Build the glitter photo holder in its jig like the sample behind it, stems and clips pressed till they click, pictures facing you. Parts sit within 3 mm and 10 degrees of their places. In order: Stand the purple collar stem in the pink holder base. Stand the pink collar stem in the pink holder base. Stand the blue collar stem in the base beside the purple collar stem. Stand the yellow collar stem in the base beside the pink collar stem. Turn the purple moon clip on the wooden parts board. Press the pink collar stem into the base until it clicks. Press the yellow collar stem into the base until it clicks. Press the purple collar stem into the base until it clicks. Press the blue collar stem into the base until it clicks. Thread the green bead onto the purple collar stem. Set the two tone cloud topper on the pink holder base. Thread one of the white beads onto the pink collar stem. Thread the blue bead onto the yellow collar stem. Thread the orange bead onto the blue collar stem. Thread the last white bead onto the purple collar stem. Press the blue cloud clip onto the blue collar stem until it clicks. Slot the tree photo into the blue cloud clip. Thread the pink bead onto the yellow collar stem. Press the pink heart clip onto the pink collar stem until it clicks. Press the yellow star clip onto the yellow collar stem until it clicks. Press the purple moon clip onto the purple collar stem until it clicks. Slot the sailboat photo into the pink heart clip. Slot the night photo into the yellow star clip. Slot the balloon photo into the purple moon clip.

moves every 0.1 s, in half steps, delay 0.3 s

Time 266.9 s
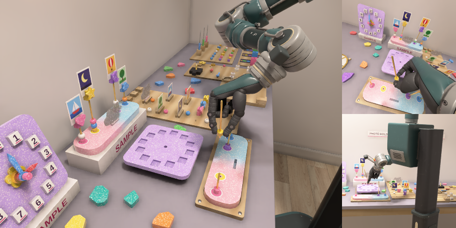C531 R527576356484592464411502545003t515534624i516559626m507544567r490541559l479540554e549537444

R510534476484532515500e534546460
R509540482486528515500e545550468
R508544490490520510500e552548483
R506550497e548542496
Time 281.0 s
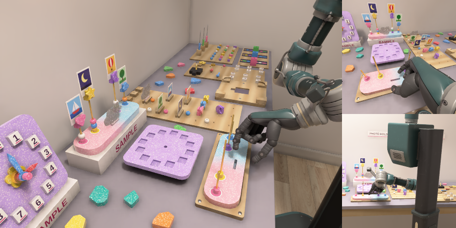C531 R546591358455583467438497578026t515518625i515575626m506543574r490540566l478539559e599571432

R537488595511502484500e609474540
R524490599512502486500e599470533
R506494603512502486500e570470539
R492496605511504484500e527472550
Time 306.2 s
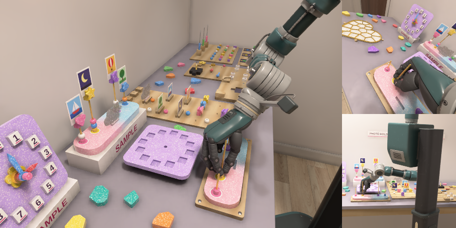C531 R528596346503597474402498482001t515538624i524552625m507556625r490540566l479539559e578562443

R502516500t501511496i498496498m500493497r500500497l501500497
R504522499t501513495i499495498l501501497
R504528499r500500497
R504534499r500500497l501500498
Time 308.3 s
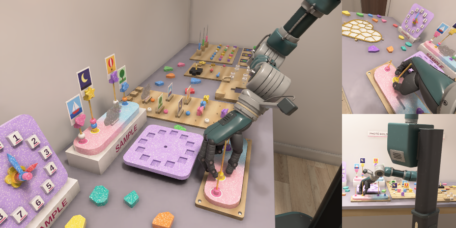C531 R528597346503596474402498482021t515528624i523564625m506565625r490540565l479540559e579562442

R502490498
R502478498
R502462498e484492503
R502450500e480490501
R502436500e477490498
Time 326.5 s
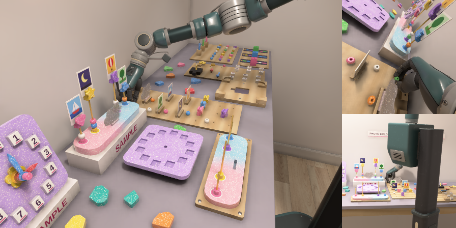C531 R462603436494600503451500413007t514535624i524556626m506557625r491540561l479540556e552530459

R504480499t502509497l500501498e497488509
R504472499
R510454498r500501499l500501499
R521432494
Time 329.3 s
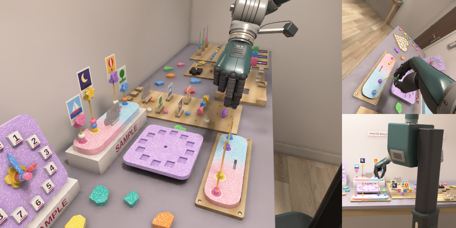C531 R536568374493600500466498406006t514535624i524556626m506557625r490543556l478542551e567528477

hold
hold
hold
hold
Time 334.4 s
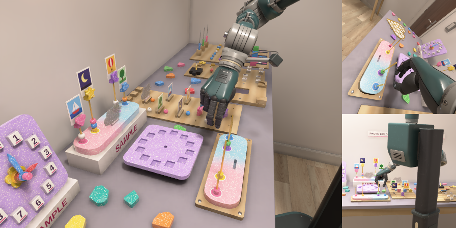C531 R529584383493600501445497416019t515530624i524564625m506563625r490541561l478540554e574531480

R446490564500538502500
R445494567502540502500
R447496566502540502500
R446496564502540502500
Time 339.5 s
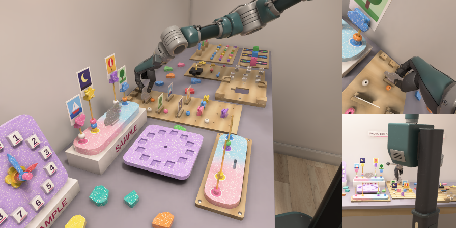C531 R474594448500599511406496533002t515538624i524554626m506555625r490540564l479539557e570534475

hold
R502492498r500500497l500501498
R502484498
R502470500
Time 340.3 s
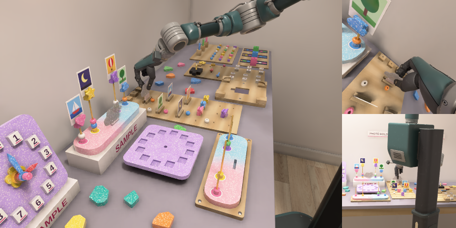C531 R474590448500599512406496533002t515538624i523554625m507555625r491540558l479540552e570533476

R557448421
R562452414500500500500
R564454412
R566456411
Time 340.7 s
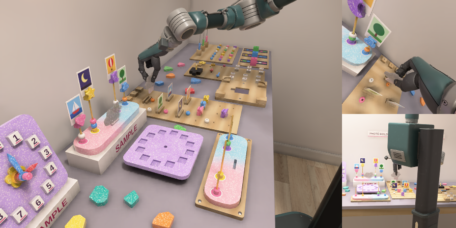C531 R480579438500599512406496533002t515538624i523554625m507555625r490542556l478542551e570530478

R565456409
R565460409
R565462407e469522449
R558468417e469520449
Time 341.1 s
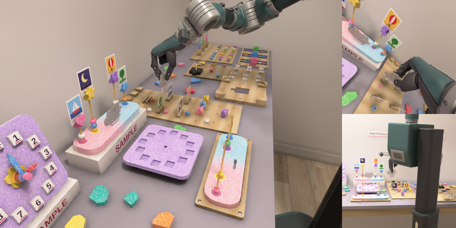C531 R493569420499599511406496533002t515538624i523554625m507555625r490543556l478542551e568533474

R547476433e476518454
R539482444e479514459
R537482445500500500500e454466480
R540484440e424408495
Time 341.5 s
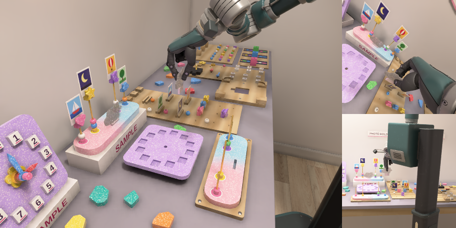C531 R506562403499599511406496532002t515538624i523554625m507555625r490543556l478542551e562538464

R543486442e413378491
R546488439500502498500e418382472
R554488428e423390441
R564490414e427398409
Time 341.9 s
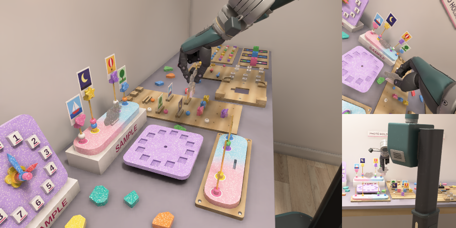C531 R514559391499599512405495532002t515538624i523554625m507555625r490543556l478542551e552531459

R569502407e440420391
R569516407i500496499e458448379
R562538414e475470381
R554560426e487480389
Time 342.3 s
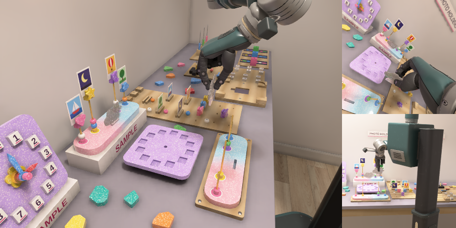C531 R523557378499599512406495533002t515538624i523554625m507555625r490543556l478542551e536509446

R537576447e495490414
R523580470e499494439
R510572488e502504465
R506560497e505518481
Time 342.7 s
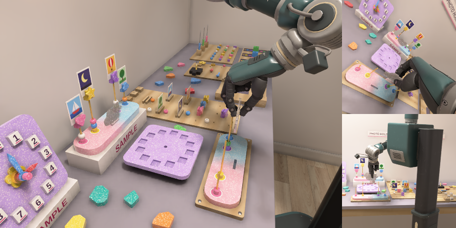C531 R537567359499599512406495533002t515538624i524554626m507555625r490543556l478542551e529501421

R504542499
R504526497
R502512498
hold
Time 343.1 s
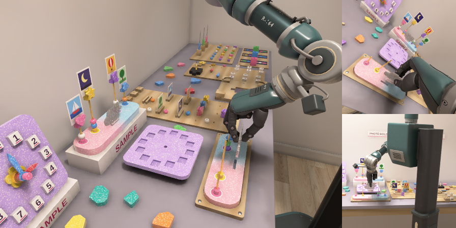C531 R539580357499599512406495533002t515538624i524554626m507555625r490543556l478542551e530502411

hold
hold
hold
hold
hold
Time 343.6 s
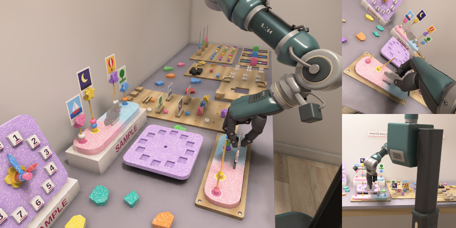C531 R539584357499599512406496533002t515538624i524554626m507555625r490543556l478542551e530504411

R502512500500502500500
R500522502
R500524502
R502520500
R504514499
R504508497
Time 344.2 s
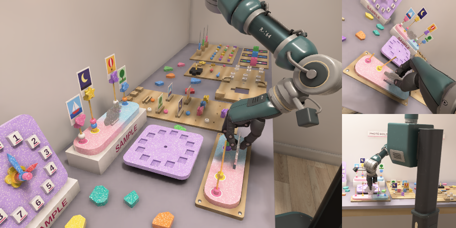C531 R538586357500599512406496534002t515538624i524554626m507555625r490543556l478542551e530506411

R502504498
R502506500t502509497m499497499
R502508500
R502512500
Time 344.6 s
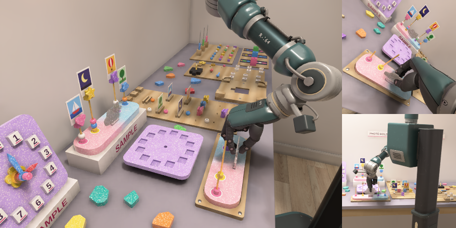C531 R539589357500599512406496534002t515538624i524554626m507555625r490543556l478542551e531508411

R502516498
R502516498
hold
R504502499
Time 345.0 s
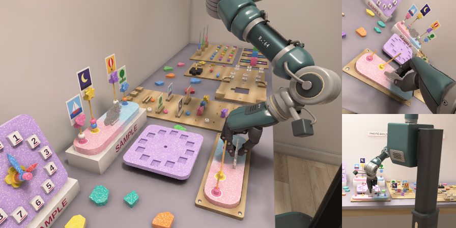C531 R538591357500599512406496534002t516538624i524554626m506555625r490543556l478542551e531509411

hold
hold
hold
Rt501504499i499498499m500498499
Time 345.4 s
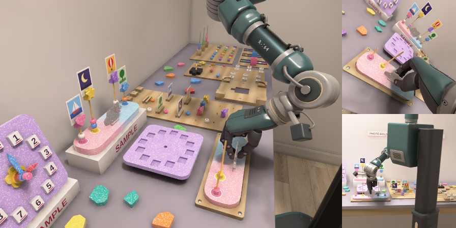C531 R539593357500599512406496534002t516538624i524554626m506555625r490543556l478542551e531510410

R502498500t501500500i500499500m500499500
R502494500t500499500i500501500m500501500e497488496
R502492498t500499500i500502500m500502500e497490496
R502490498t500498500i500503500m500503500
R502486498t500498500i500503500m500503500
R502468500t500492500i500509500m500508500r500500503l500498503
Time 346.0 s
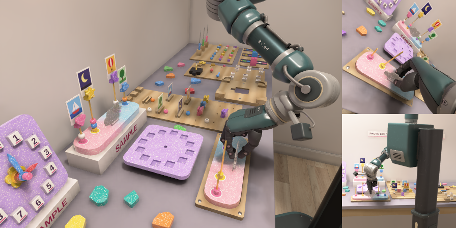C531 R539593357500599512406496534004t516536625i525555626m506556626r490543556l478542551e531510410

R504452499m500508500r500499504
R502436500r500498507l501498506
R500430502l500500504e490454514
R496432525498492500500r500501503l500500502e490444538
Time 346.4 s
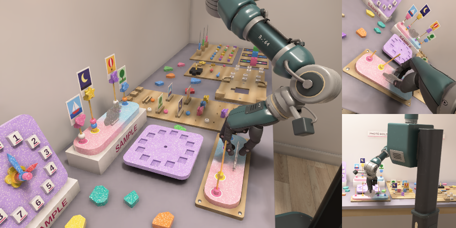C531 R539589357500599512406496534012t516533625i524560626m506560626r490543557l478541551e531508411

R491442554496482501500r500500502l500500502
R482454580496474501500t499500500r500500502
R472462596496470501500r500499503e514440640
R465468600494468499500r500499501l501500501e536440656
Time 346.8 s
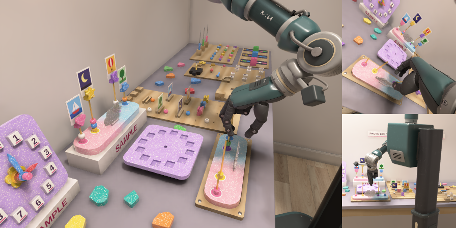C531 R538575359499599511405496532023t516528624i524566626m506566626r490541563l478540557e529499415

R458472599494468499500r500499501e558446667
R454478595494468499500e583472672
R447484593494468499500l500500501e610510674
R437490592496468499500e620522651
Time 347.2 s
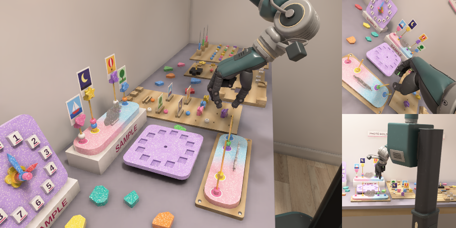C531 R532567378497600507401497512023t515528624i524566626m506566626r490541566l478540558e532486443

R430494589496468501500
R425500582496466499500e601512588
R422510577496466499500
R417518571494468499500
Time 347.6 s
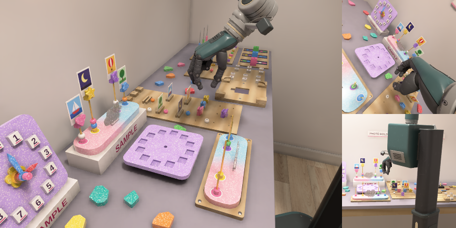C531 R520564398498600502401498488023t515528624i524566626m506566626r490540566l479540559e552485477

R416524566493468497500
R418532555495468497500
R423542546496470499500e470506481
R429552537496474501500e461520474
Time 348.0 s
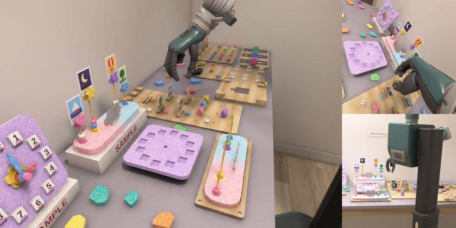C531 R503566414499600498406499465023t515528624i524566626m506566626r490540566l479540560e568487490

R436564530498476500500e462542468
R451566521498480500500e464554470
R470564511498484498500e475554474
R485554505500490500500
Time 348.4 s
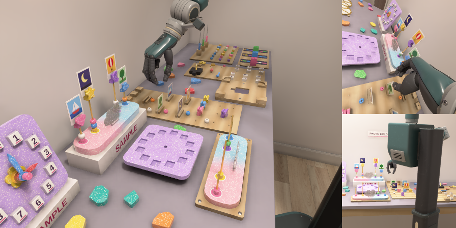C531 R486575425503600495415499447023t515528624i524566626m506566626r490540566l479540560e563488487

R496542501500492500500
R500530498
R502520498500496500500
R504512497
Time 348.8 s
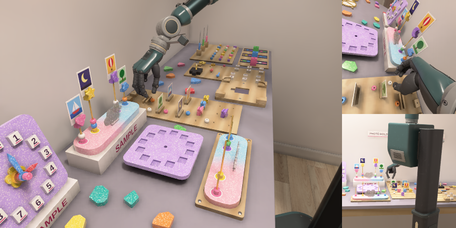C531 R478588428504600494422500437023t515528624i524566626m506566626r490540566l479540560e557498481

hold
hold
hold
hold
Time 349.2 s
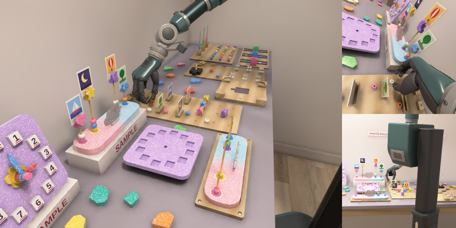C531 R478593428505600494424500435023t515528624i524566626m506566626r490540566l479540560e556502479

hold
R504496497
hold
hold
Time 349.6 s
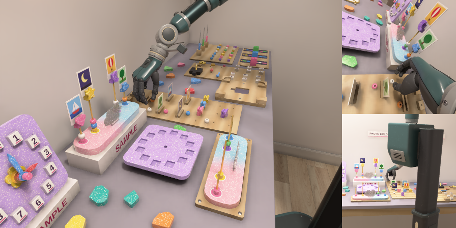C531 R478594428505600494424500435023t515528624i524566626m506566626r490540566l479540560e556502479

hold
hold
hold
hold
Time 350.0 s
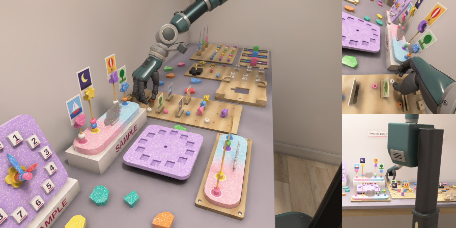C531 R478593428505600494424500435023t515528624i524566626m506566626r490540566l479540560e556502479

R504512497
R504526499
R504536499
R504536499
R504528497
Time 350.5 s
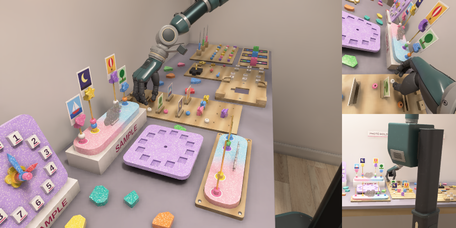C531 R478594428505600494424500435023t515528624i524566626m506566626r490540566l479540560e556502479

R504516497
hold
hold
hold
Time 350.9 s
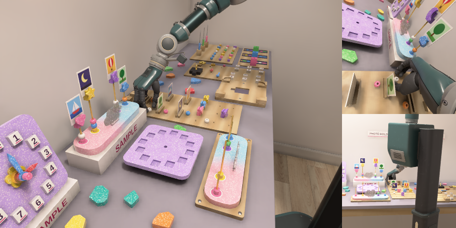C531 R478602428505600494424500435023t515528624i524566626m506566626r490540566l479540560e555507477

Rt500505500i499493500m500494500
hold
Rt500505500i499492499m500494500
Rt500505500i500492499m500494499
Rt500505500m500494500
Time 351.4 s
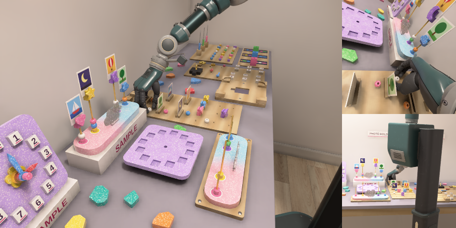C531 R478603428505600494424500435017t515530625i524562626m506563626r490540566l479540560e555508477

Rt500500499i500499500m500497500
Rt501506498i499498499m500499499r500500499
Rt501510496i499496498m500498497r500500497l500500498
Rt501508498i499497499m500499498
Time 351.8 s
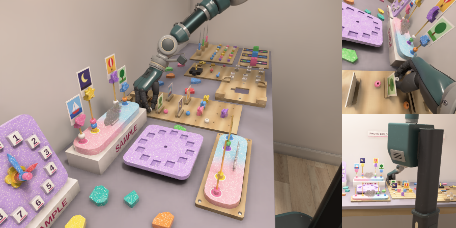C531 R478603428505600494424500435008t515533625i524555626m506557626r490540566l479540560e555508477

Rm500498499r500500497l501500497
Rt501505499m500497499r500500497
Ri499496498r500500497l501501498
Rt501506499l500500498
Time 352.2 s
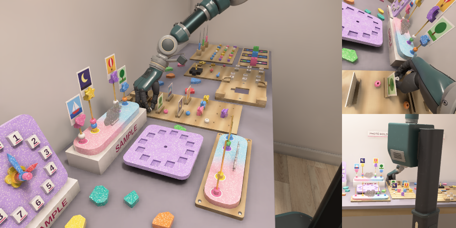C531 R478603428505600494424500435007t515535624i524556626m506558625r490540564l478540558e555508477

R502496498r500501498l500500498
R502490498t502507498r500501498l500500498
R504480497l500501498
R504472499r499501498
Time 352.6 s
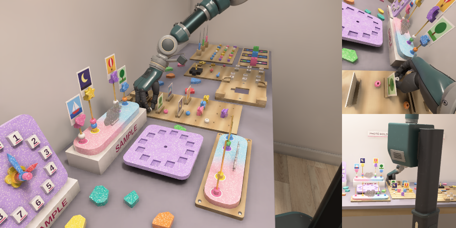C531 R478603428505600494424500435007t514534624i524556625m506558625r490540560l479540555e555508477

R506454497t501507498l500501499
R511432492r500501499e509456519
R521414482m500497499r500501499e517444525
R536406471e526444530
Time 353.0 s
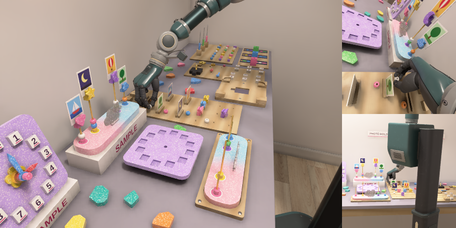C531 R478598428505600494424500435007t515535624i524556625m506558625r490541558l478541553e555506478

R548410461t501508498i499495499r500501499l500500499e527454528
R556418450e527460526
R563432440r500501499
R565442432i499495498m500496498
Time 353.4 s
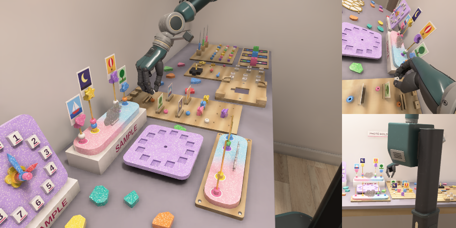C531 R483581425504600494424499435007t515535624i524556625m506558625r490542557l478541552e559495483

R566448425
R565458420
R562464412
R559472408498500500500
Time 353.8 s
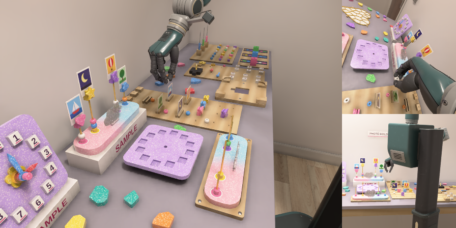C531 R495567412504600494424499435007t515535624i524555625m506558625r490543556l478541551e564489487

R556480405e462494470
R552486404
R547490400
R543498399
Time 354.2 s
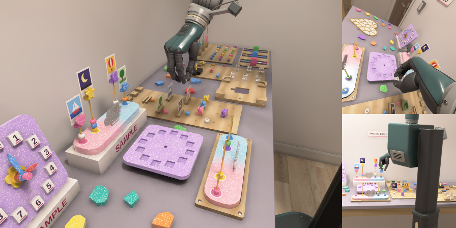C531 R508560394504600494424499435007t515535624i524555625m506558625r490543556l478541551e561488485

R539506396
R534510394
R528518396e441520409
R522526397e447520406
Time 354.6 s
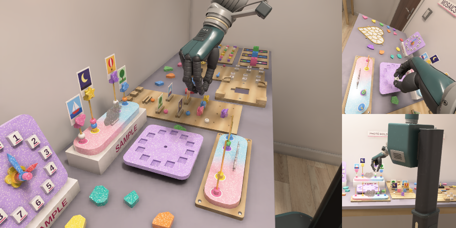C531 R517559373504600493424499435007t515535624i524555625m506558625r490543556l478541551e549488474

R517536400e456532402
R512546407498502502500e467542406
R507552422
R504554444
